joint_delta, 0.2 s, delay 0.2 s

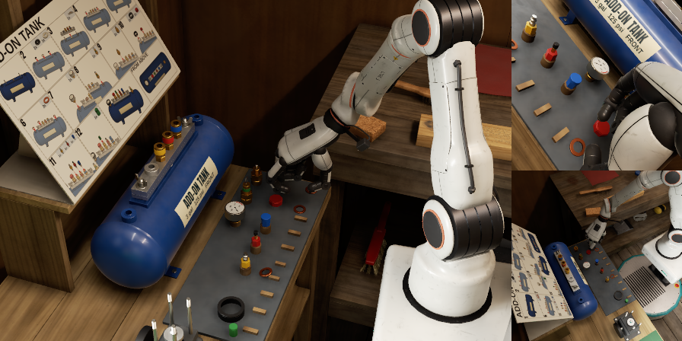R joints 58 20 124 46 50 -137, 411 -303 66, 0 0 -100, 95 31 0, 22, tips 23 36 154, 24 98 157, 9 62 105, -14 57 93, -30 55 84. Torso joints 490. Base. Camera 187 1088 1263, 18 -76 -63, -97 -24 1

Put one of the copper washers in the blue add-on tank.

R503525501525488467501t500499500i500500500m500500501r500500501l500500500 B500500500
